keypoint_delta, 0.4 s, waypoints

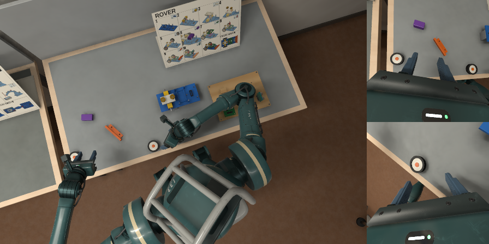R -74 1123 114, -40 91 -12, 39 29 87, 84. L -410 1034 39, -6 79 62, 100 0 9, 50. Base. Camera 2008, 0 99 17, 100 0 0

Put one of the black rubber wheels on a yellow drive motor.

R486522491513490472407461495 L500500500 B500500500
